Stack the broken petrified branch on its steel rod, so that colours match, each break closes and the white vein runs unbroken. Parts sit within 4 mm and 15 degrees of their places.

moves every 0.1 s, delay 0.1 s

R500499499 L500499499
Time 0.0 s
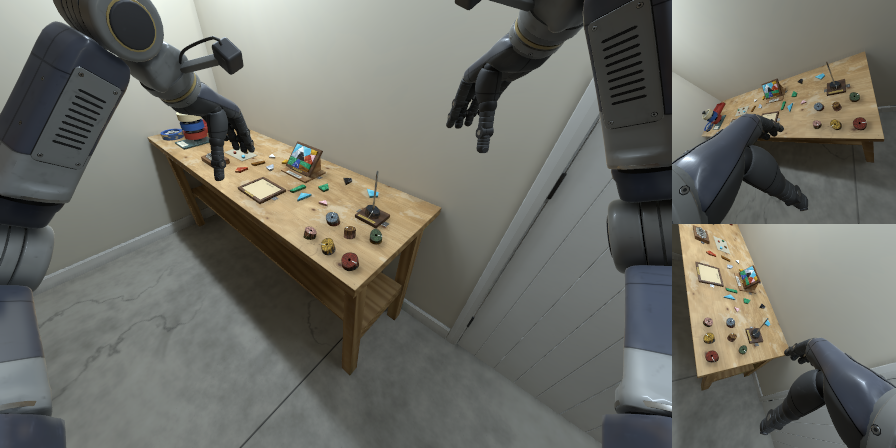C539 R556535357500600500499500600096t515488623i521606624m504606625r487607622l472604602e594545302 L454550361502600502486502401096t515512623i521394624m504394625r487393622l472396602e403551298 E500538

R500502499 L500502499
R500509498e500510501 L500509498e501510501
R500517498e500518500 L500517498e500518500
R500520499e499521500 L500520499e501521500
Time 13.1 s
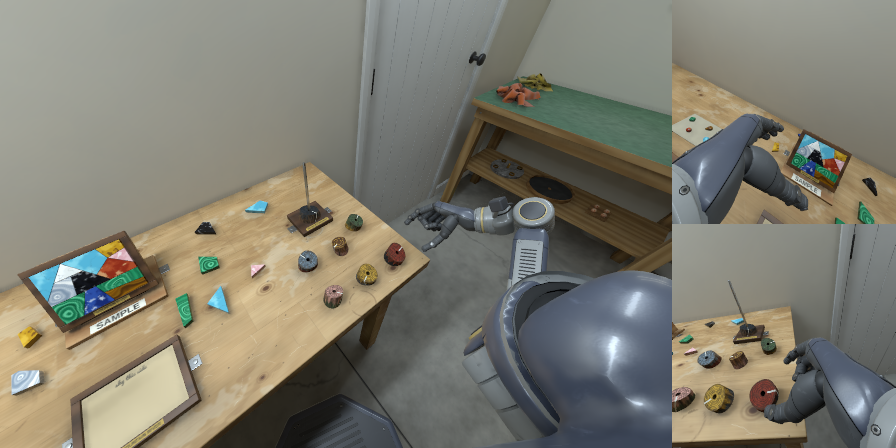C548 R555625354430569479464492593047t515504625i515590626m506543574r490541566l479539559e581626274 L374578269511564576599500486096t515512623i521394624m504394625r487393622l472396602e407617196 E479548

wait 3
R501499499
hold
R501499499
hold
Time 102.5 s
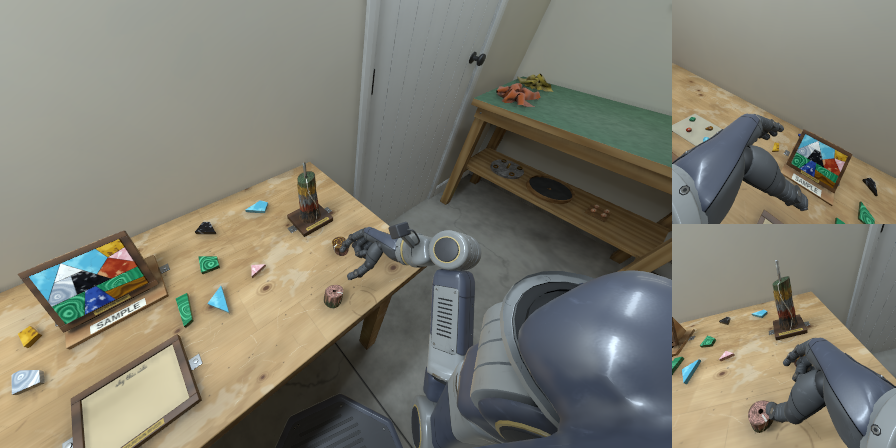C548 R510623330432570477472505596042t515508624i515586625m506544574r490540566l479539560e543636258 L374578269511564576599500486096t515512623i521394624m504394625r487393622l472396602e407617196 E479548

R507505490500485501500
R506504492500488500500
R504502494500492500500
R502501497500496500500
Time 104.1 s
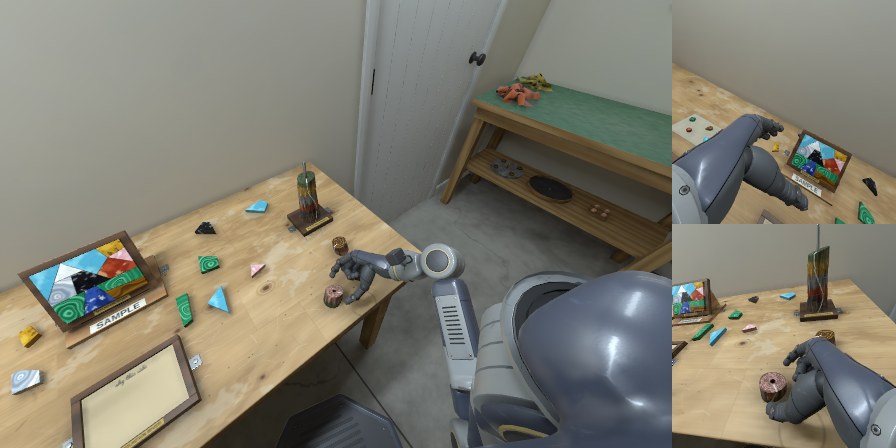C548 R504636322438570465454504589042t515508624i515586625m506544574r490540566l479539560e564633248 L374578269511564576599500486096t515512623i521394624m504394625r487393622l472396602e407617196 E479548

R493510495t500506500i500495500l500500499
R494508496t500503500i500498500
R497505498t500506500i500495500
Rt500499500i499500500
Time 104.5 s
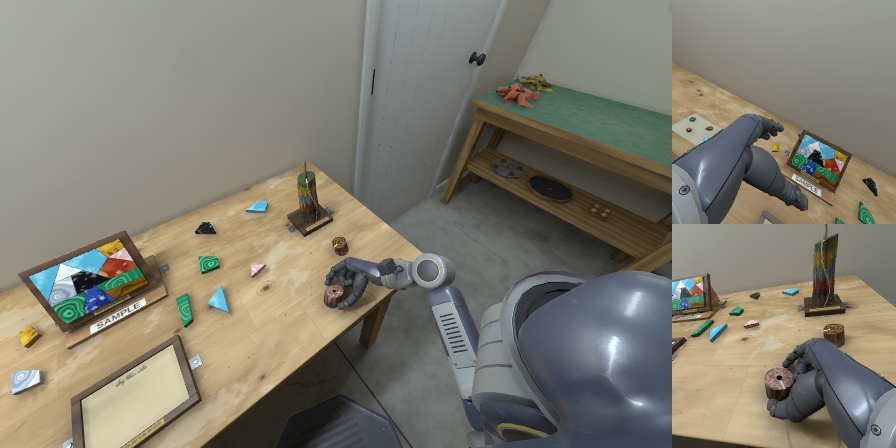C548 R501640320437570465454504589034t515513624i515581626m506544574r490540566l479539559e568631246 L374578269511564576599500486096t515512623i521394624m504394625r487393622l472396602e407617196 E479548

R501500499t500499500l500500501
Rt500503500i500496500
hold
Rt500505500i500495500
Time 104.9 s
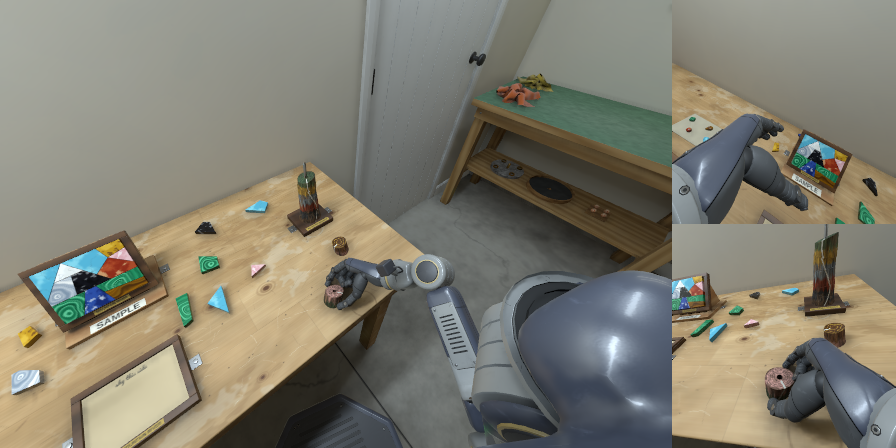C548 R501640320437570465455504589030t515516624i515577626m506544574r490540566l479539560e568631246 L374578269511564576599500486096t515512623i521394624m504394625r487393622l472396602e407617196 E479548

Rt500500501i500494500
Rt500499500i500494500
Ri500494500
Rt500508499i501493499l500500499
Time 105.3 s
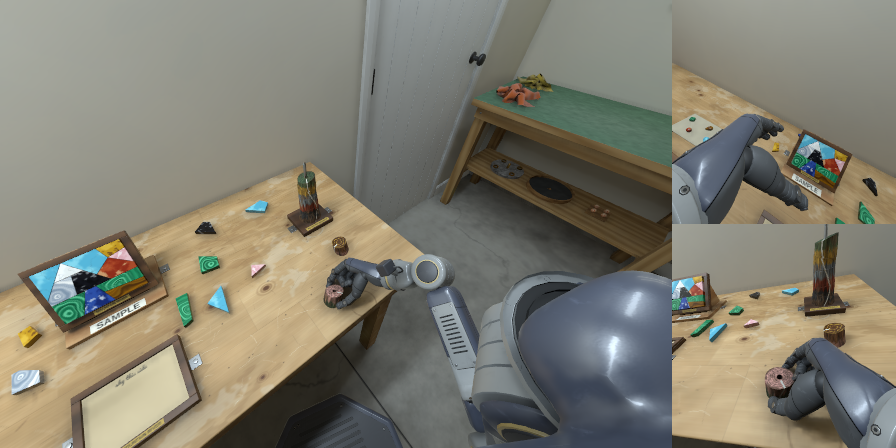C548 R501640320437570465455504589028t515515625i515572626m507544574r490540566l479539560e568631246 L374578269511564576599500486096t515512623i521394624m504394625r487393622l472396602e407617196 E479548

Rt501517498i502487497m500500497r500500497l501500497
Rt502523496i503482495
Rm500500497r500500497l501501497
Rt501522495i502479494m500500497r500500497l501500497
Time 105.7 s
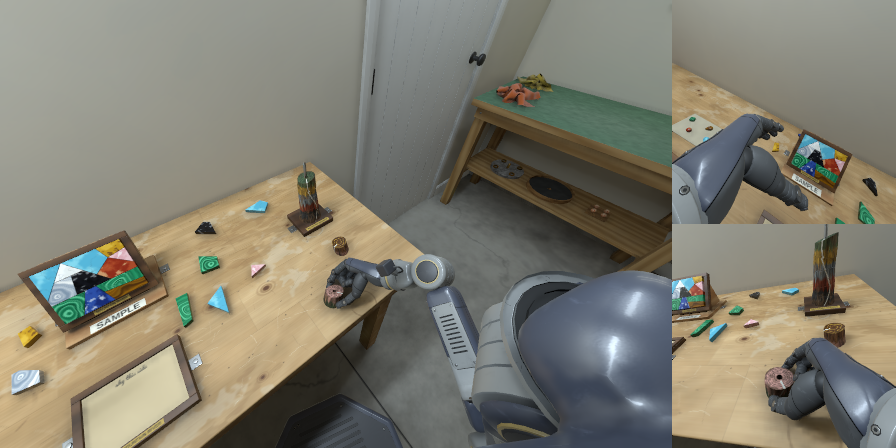C548 R501640320437570465455504589024t515518625i516571626m507544571r490540563l479539557e568631246 L374578269511564576599500486096t515512623i521394624m504394625r487393622l472396602e407617196 E479548

Rm500500497r500500497l500500498
Rm500500497r500500497l500500498
R501498499
R501490500t502522495m500500497r500501497l500501498
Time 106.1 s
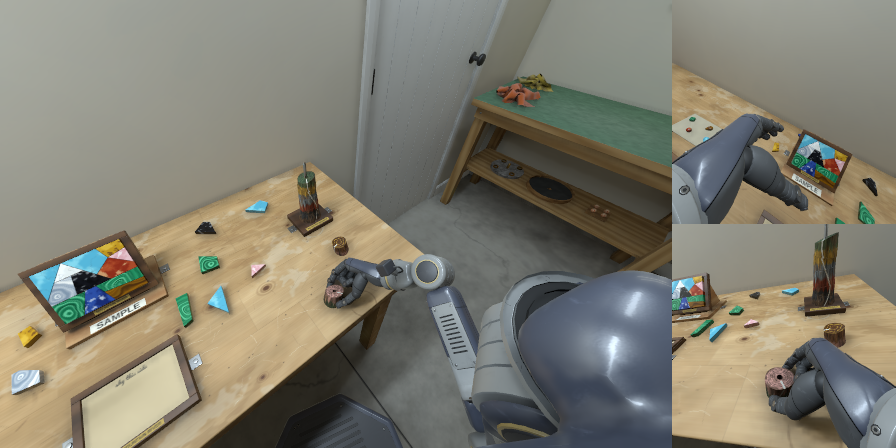C548 R501640320437570465454504589024t515518625i514571625m507544567r490540560l479539554e568631246 L374578269511564576599500486096t515512623i521394624m504394625r487393622l472396602e407617196 E479548

R501481501500500501500
R500473503500501501500m500500497l500501498
R499467506500502500500m500501498r499501499
R497465511501503499500
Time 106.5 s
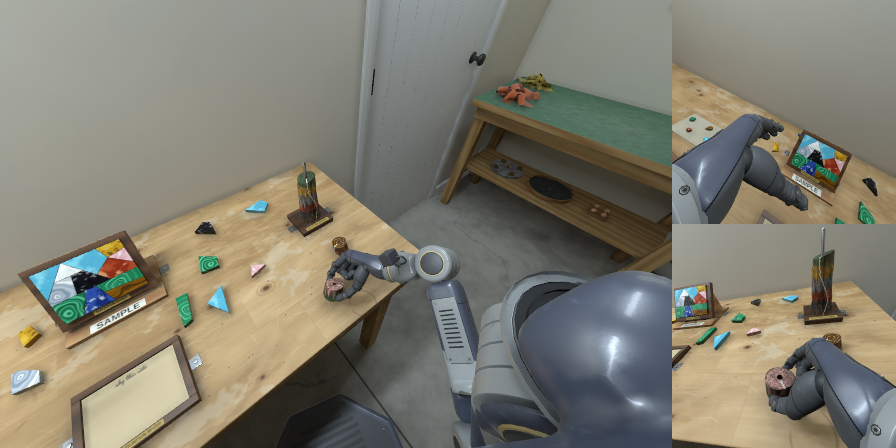C548 R501629322436569466456503590024t515518625i514571625m507544564r490541557l478541552e558634252 L374578269511564576599500486096t515512623i521394624m504394625r487393622l472396602e407617196 E479548

R495464517501505499500e424504539
R493463523502506498500m500500499r500501499l500501499e422494547
R492461528503507497500e433484552
R492461531503508498500e447479551
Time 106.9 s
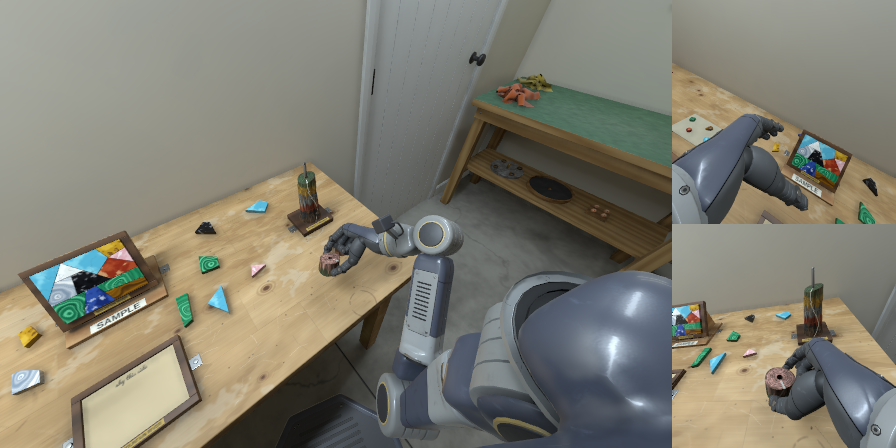C548 R498614332436572474464502593025t515518625i514571625m507545563r490542556l478541551e527632270 L374578269511564576599500486096t515512623i521394624m504394625r487393622l472396602e408617196 E479548

R492461532503509498500e460476546
R492463533503509497500e469474541
R491465534503509497500e476474536
R490469536503509498500e481475532
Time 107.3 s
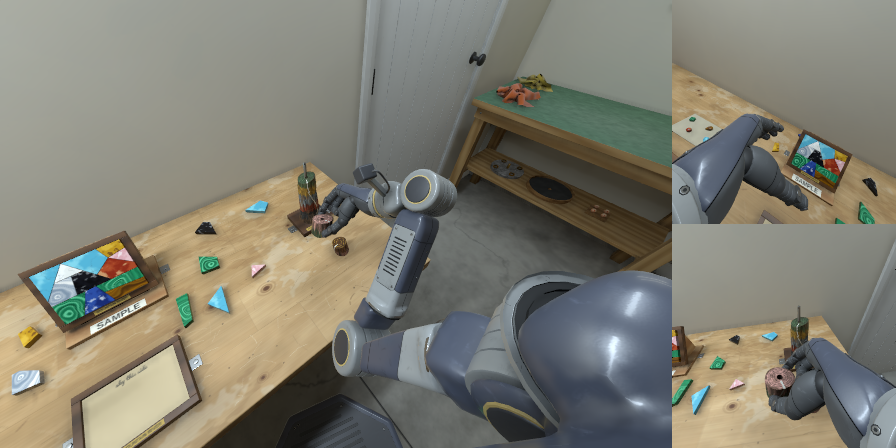C548 R494598347436576485477500597024t515518625i514571625m507545562r490542556l478542551e512621289 L374578269511564576599500486096t515512623i521394624m504394625r487393622l472396602e408617196 E479548

R489472539503509498500
R488475541503509498500
R489478542503509497500
R489482541502508498500
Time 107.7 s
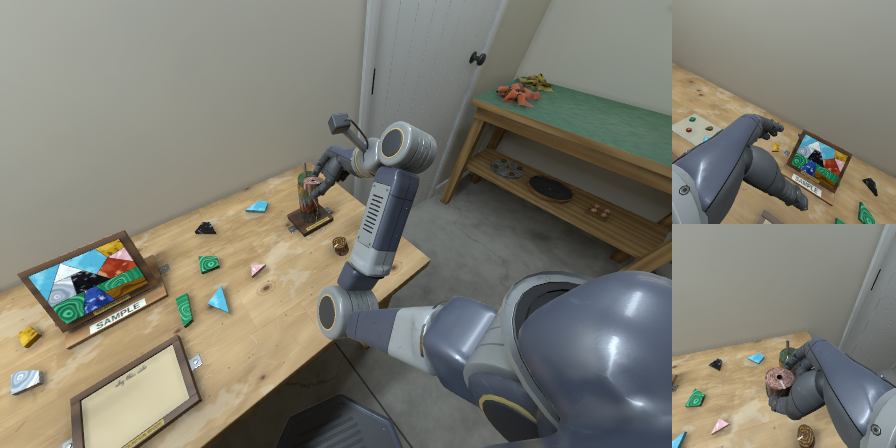C548 R489587365438579496490497599024t515518625i514571625m507545562r490542556l478542551e507611300 L374578269511564576599500486096t515512623i521394624m504394625r487393622l472396602e407617196 E479548

R489484540502508498500
R490487535502507498500
R492490529502506498500
R494493521502504499500
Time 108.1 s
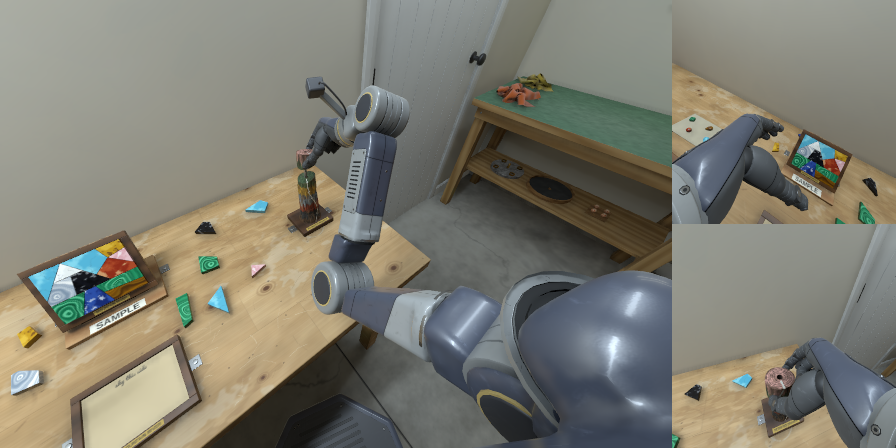C548 R484581381441581504500495600024t515518625i514571625m507545562r490542556l478542551e505603307 L374578268511564576599500486096t515512623i521394624m504394625r487393622l472396602e408617196 E479548

R496495513501503500500
R499497506
hold
hold
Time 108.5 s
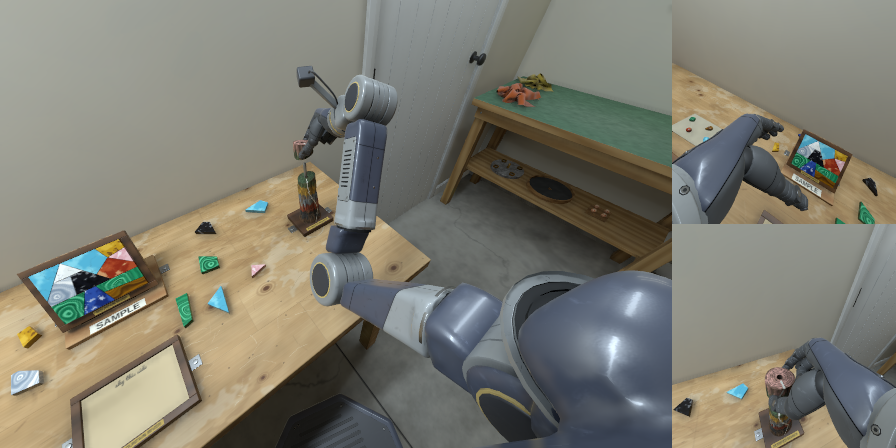C548 R483580385442581506502494600024t515518625i514571625m507545562r490542556l478542551e505601308 L374578268511564576599500486096t515512623i521394624m504394625r487393622l472396602e408617196 E479548

R501499499501500500500t500522495r500501500
hold
R501500499
R501505499500499501500
R501510499501498501500
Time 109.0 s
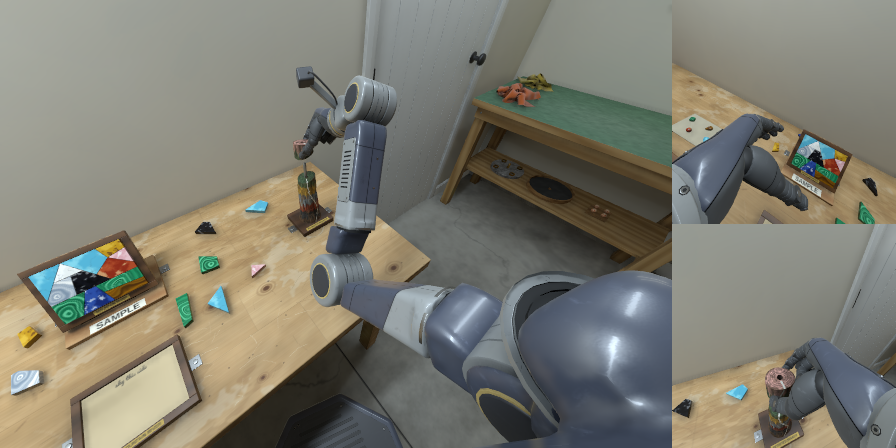C548 R482580385442581507502493600024t514518624i514571625m507545562r490543556l478542551e505602308 L374578268511564576599500486096t515512623i521394624m504394625r487393622l472396602e408617196 E479548

R501512499
R502511500
R501509499
R501508499
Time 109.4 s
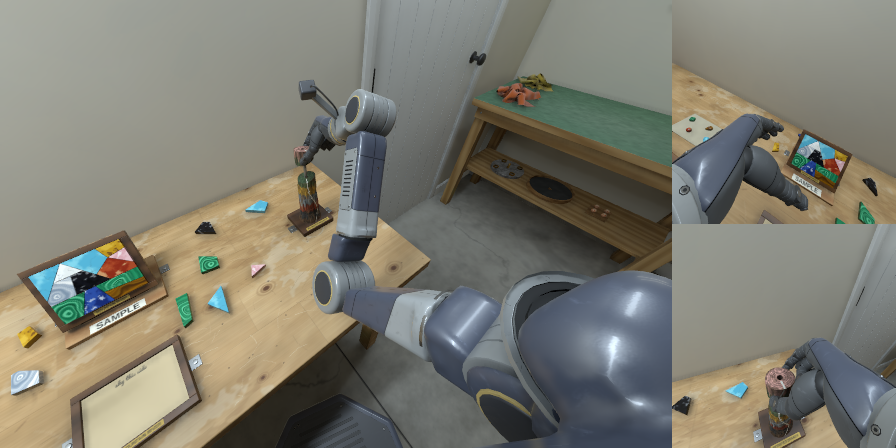C548 R482586385441581506501493600024t514518624i514571625m507545562r490543556l478542551e506606305 L374578268511564576599500486096t515512623i521394624m504394625r487393622l472396602e407617196 E479548

R501507499
R502508499
R502512499
R501516500t503522495
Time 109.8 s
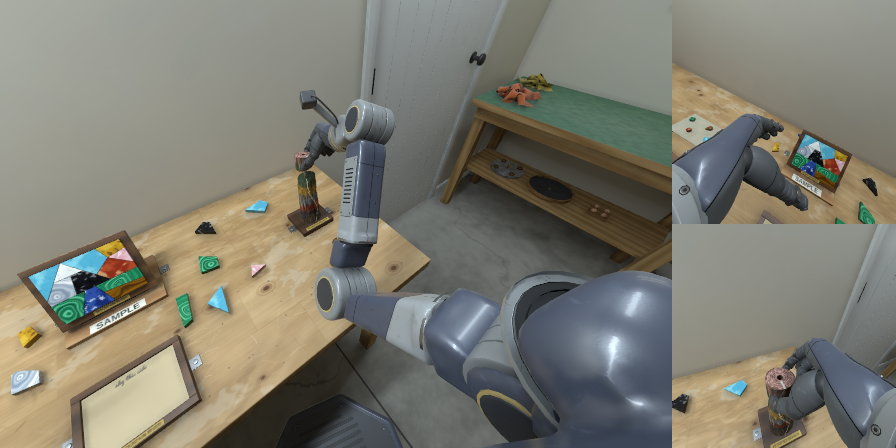C548 R482590385441581506501493600024t514518624i514571625m507545562r490543556l478542551e507608303 L374578268511564576599500486096t515512623i521394624m504394625r487393622l472396602e408617196 E479548

R501516500
R501512499
R502509499e499503495
R502507499
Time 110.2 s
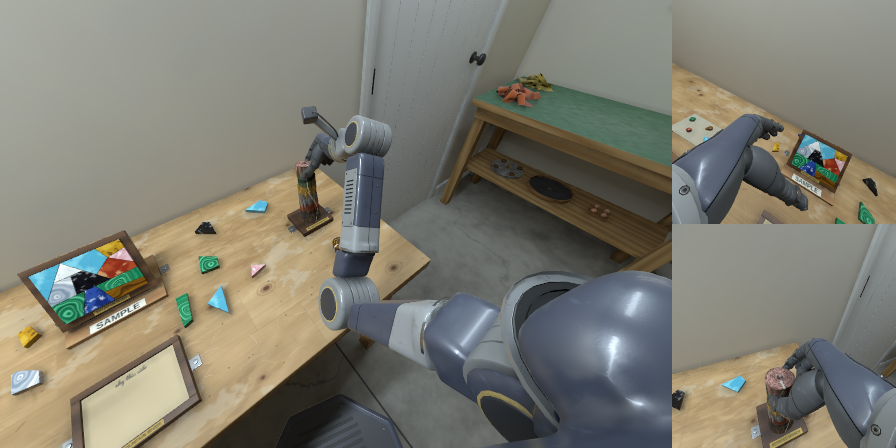C548 R482596385441581506500493600025t515518625i514571625m507545562r490543556l478542551e508612300 L374578269511564576599500486096t515512623i521394624m504394625r487393622l472396602e407617196 E479548

R501504499
hold
hold
Rt501518497i503483496
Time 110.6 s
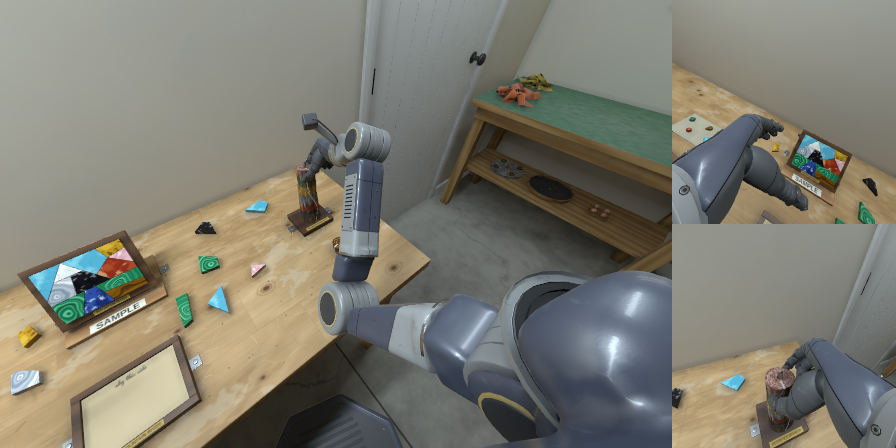C548 R482598385441581506501493600025t515518625i514571625m507545562r490543556l478542551e508612299 L374578268511564576599500486096t515512623i521394624m504394625r487393622l472396602e407617196 E479548

Rt500507499i501494499
Rt500499500i500501500
Rt500498500i499502500
Rt501497500i500503500
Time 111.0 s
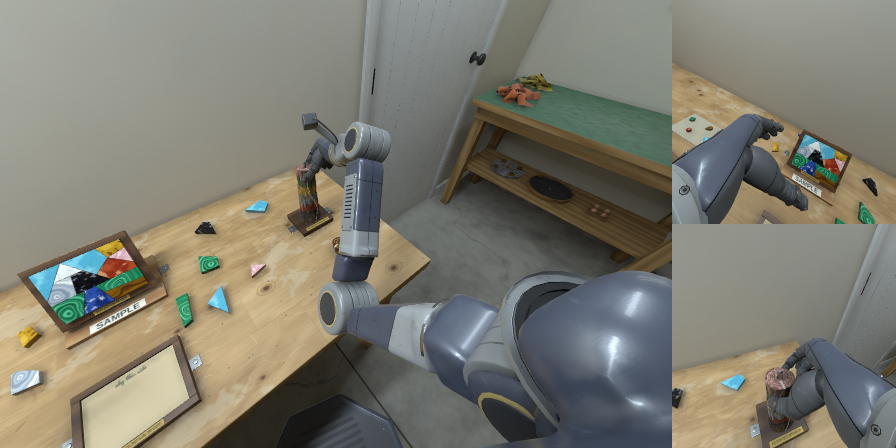C548 R482598385441581506501493600028t514516625i514573626m507545562r490543556l478542551e508612299 L374578269511564576599500486096t515512623i521394624m504394625r487393622l472396602e407617196 E479548

Rt500496500i500504500
R502500500t500495500i500508500m500499505r500499504l500499501
Rt500498500i500506500m500498507l501498505
Rm500498507r500497504l500499504
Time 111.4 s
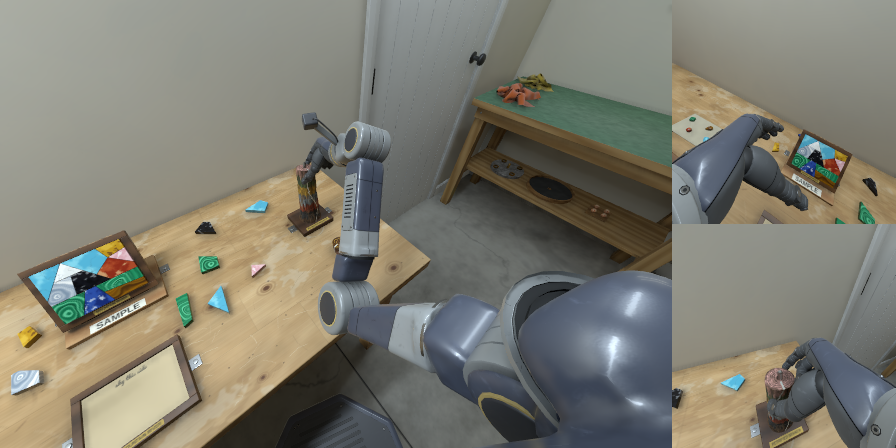C548 R482598385441581506501493600035t515512625i514580626m507543567r490542559l478540553e508612300 L374578269511564576599500486096t515512623i521394624m504394625r487393622l472396602e408617196 E479548

Ri501501500m500500506r500499505l500499503
Rt500501500m500501505r500499505l501498503
Rr500501503
Rr500500502l501499502
